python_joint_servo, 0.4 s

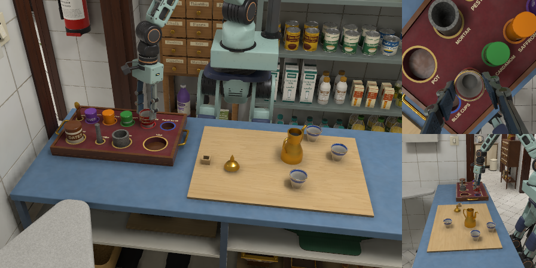R joints 27 32 -11 111 12 31 -13, 433 -293 91, 12 -8 -99, -55 -84 0, 53. Torso joints 417. Base. Camera 1681 76 904, -81 -11 -58, -14 99 0
arm.servo_j([0.479, 0.551, -0.190, 1.931, 0.218, 0.535, -0.233])
arm.gripper.move(0.053)
torso.move(0.417)
base.move(0.000, 0.000, 0.000)

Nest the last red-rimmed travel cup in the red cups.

arm.servo_j([0.480, 0.553, -0.189, 1.934, 0.219, 0.527, -0.234])
arm.gripper.move(0.065)
